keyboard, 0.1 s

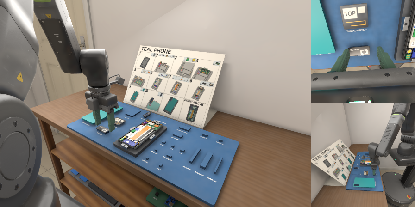R -180 344 543, 1 100 0, 83 -1 -56, 61. Camera 384, 0 43 90, 100 -1 0

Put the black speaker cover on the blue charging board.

> a1 f1
